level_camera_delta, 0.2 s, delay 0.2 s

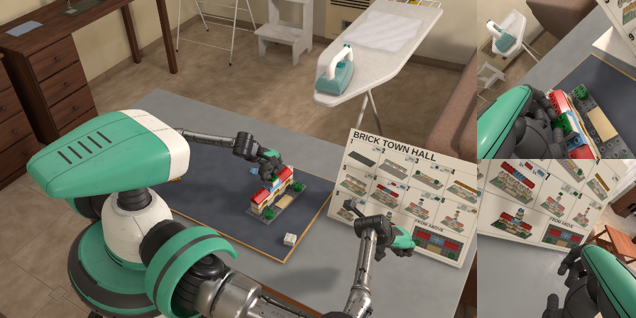R 334 1046 807, 0 100 1, 88 -1 48, 19, tips 17 23 106, 17 70 108, 6 43 74, -10 40 66, -21 39 60. L 26 1038 1142, 0 100 -1, -65 0 -76, 4, tips 18 -33 106, 18 -61 107, 6 -44 75, -9 -40 66, -21 -39 59. Base. Camera 1148, -5 64 77, 100 8 0

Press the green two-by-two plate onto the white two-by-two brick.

R500500500500500500501t500499500i500501500m500500501r500500500l500500500 L500510501500500500501t499501501i499499500m500500500r500500500l499500500 B500500500
